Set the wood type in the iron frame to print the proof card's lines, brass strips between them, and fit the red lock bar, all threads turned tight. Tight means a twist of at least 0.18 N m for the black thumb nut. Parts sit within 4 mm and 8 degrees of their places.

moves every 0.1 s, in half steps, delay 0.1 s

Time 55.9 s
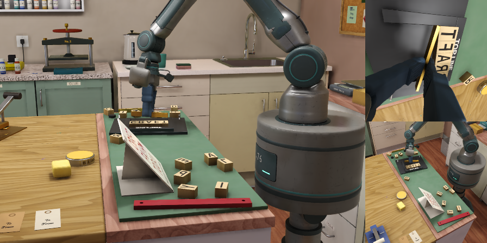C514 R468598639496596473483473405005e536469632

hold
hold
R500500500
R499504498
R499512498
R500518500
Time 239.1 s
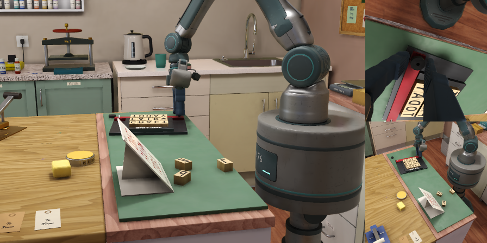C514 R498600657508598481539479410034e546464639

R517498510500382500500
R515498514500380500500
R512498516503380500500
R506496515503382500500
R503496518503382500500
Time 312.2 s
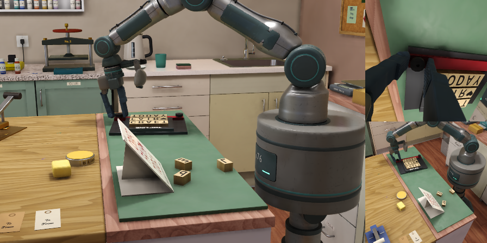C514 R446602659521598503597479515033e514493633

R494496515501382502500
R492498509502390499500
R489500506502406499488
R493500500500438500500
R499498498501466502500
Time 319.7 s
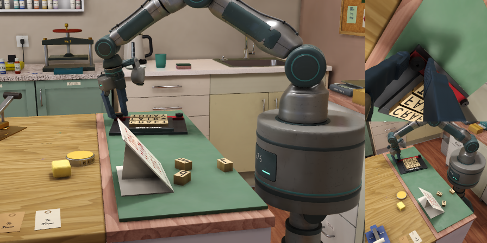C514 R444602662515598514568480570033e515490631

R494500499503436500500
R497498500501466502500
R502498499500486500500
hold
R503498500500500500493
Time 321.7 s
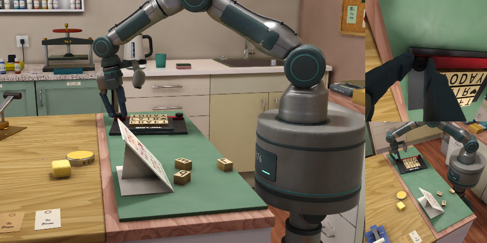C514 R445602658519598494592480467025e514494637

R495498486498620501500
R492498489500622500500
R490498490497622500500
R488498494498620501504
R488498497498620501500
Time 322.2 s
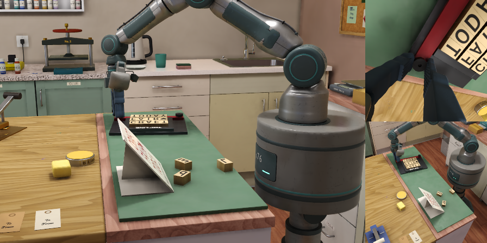C514 R442602655502598480511480403025e518489639

R488498501498620501500
R488498504498620501500
R490498507498620501500
R493498510498620501500
R496498511498614501500
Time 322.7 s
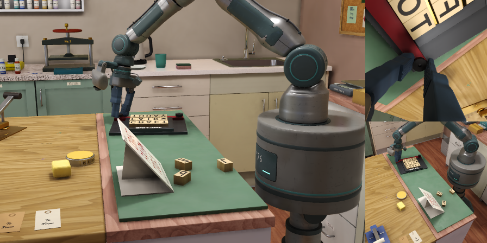C514 R438602657483598490418480446025e523483636

R498498511498608501500
R501498512500604503500
R503498510500602503500
R506498511500602503500
R507498510500602503500
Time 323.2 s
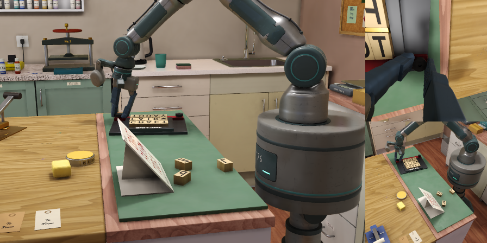C514 R438602660482598509410480538025e523481632

R509498508500602503500
R512498506500602503500
R512498506500594503500
R510498503501566502500
R506498501501536502510
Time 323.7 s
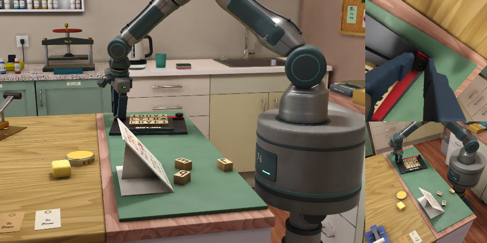C514 R440602662495598520473480594025e520484630

R503498500501516502509
R503498500
hold
R503496498500496500500
R500494500500486500500
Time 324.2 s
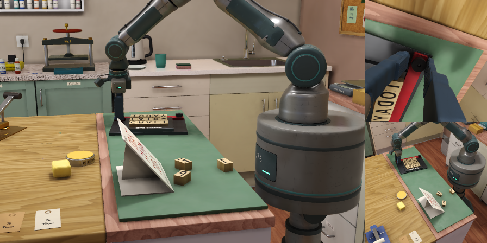C514 R441602663496598521483479596034e519484630

R497494502500470500500
R493494500500438500500
R490496493501408502500
R492496489503394500500
R494498489502392499500
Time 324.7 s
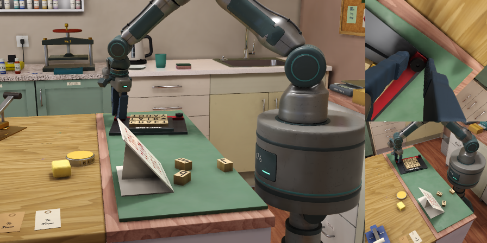C514 R438601662486598516437479575034e522481631

R498500491500394500500
R498500487498396501500
R501500482500394500500
R502500483501392502500
R506502485501388502500
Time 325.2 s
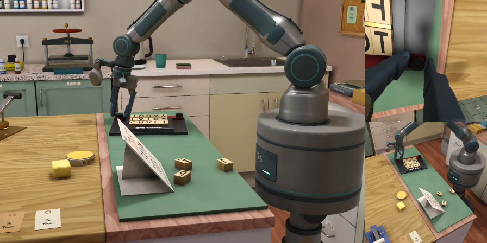C514 R437601658480598498403480489034e523482635

R510498483500384500500
R512498483500380500500
R515498486501380502500
R517498490501380502500
R518498494500380500500
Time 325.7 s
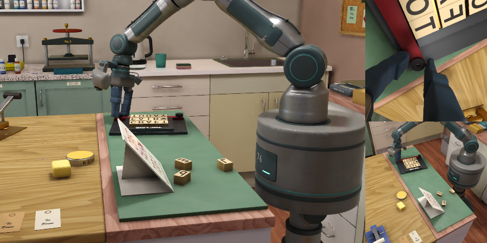C514 R440602655492598482463480409034e520487638

R520498497499380498500
R521496502500380500500
R522498506500380500500
R517498510502384499500
R511500512502398499486
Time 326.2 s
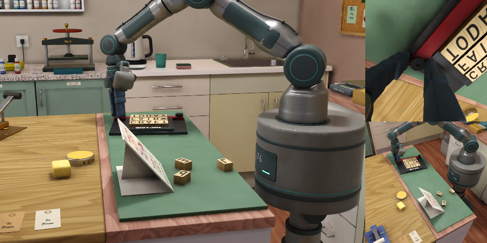C514 R444602656513598485565480426034e515493638

R506500508500428500500
R502500503500458500500
hold
hold
R505498496500500500500
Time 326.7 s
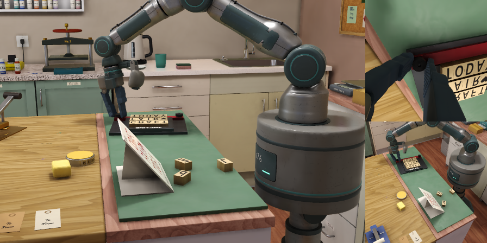C514 R445602658519598492591479464026e514495636

hold
R505498496500502500490
hold
hold
R504498495500514500500
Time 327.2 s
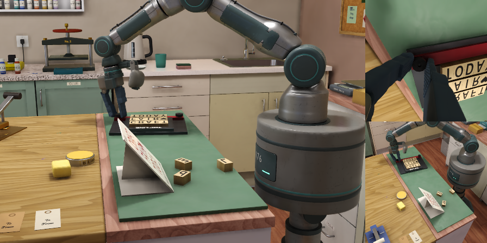C514 R445602658519598493591479464026e514495636

R502498493500532500500
R500498490500558500500
R499498488500580500500
R493498488498602501500
R492498489498616501500
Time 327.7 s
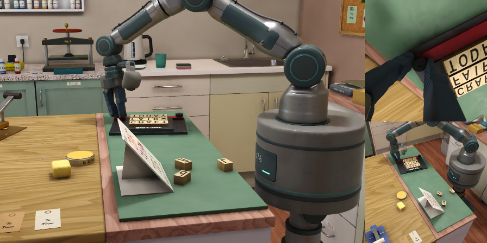C514 R444602656514598485565480427026e515493638

R488498491498622501500
R486498495500622500500
R486498498500622500500
R487498502498622501500
R489498506498622501500
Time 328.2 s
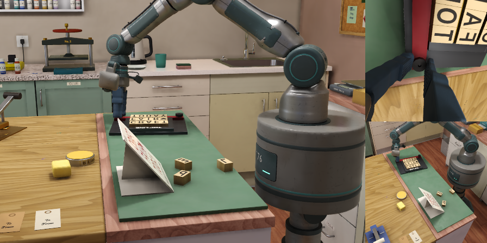C514 R440602655493598481464480409026e520486639

R490498507498620501500
R494498509498606501500
R496498508498588501500
R499498506500564503500
R501498504500546503500
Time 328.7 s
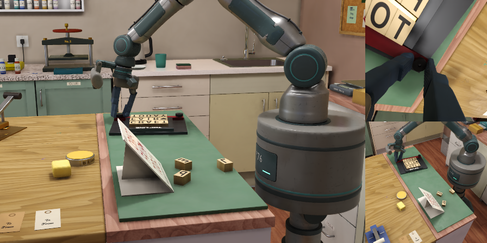C514 R438602658481598495405480475026e523482635

R500498503500538503500
R500498503498536501500
R502498503498536501500
R502498503500534503500
R502498503500534503500
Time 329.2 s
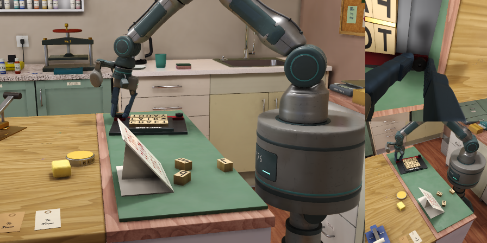C514 R438602659480598502402480509026e523481634

R502498503500536503500
R502498503501536502500
R504498505500536500500
R504498505498536501500
R504498505500536503500
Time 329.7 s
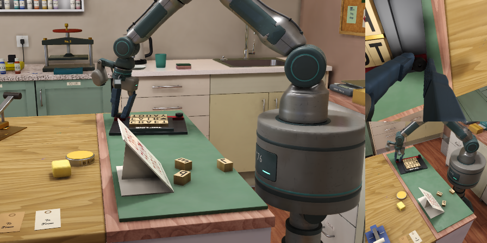C514 R438602660482598509410480540025e523481632

R502498503501528502500
R502498503500518500500
R501498502500514500500
R501498502501514502500
R501498502501514502500
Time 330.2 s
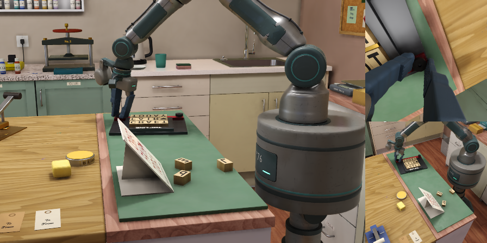C514 R438602661483598512420479556025e522481631

R502498499500496500500
R502498499500492500504
hold
hold
hold
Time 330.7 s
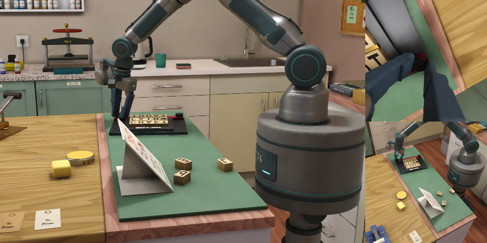C514 R438602661484598512420480556025e522481632

R502498499501498502510
R502498499501498502509
hold
hold
R506502498500500500500
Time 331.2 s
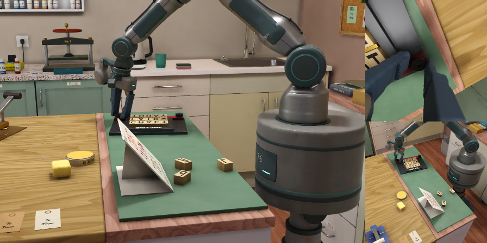C514 R438602661483598512419479556033e522481631

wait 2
R502500499
R500498500
R500492500
R500480500500500500526
R503454500
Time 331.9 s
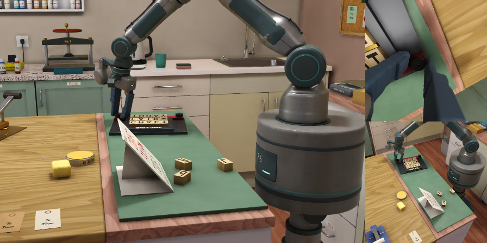C514 R438601661484598512419480556034e523481631

R506432498
R518420494498500497500
R529418489495500494500
R542416486492500489500
R554418482489500486500
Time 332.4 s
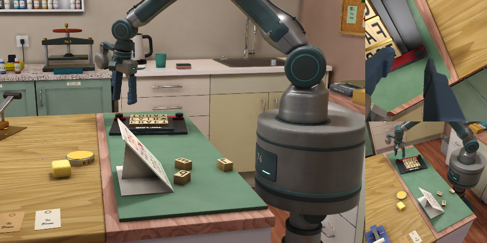C514 R442583660487599510419484556060e532472629

R557420480488500484500
R554426479490500483500
R539446486493500488500
R524468492494500492500
R512486496
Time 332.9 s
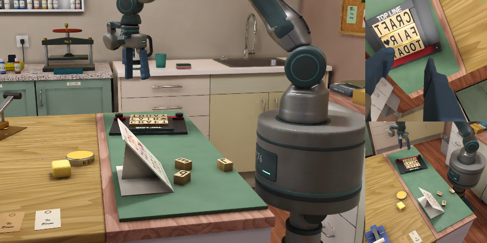C514 R454565656499600501418498557060e539465628

hold
hold
hold
hold
hold
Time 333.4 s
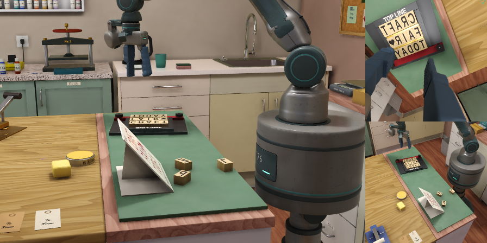C514 R454564656500600500418500557060e539465628

hold
hold
hold
hold
hold
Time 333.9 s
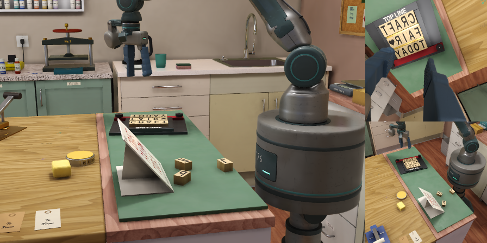C514 R454564656500600500418500557060e539465628

done
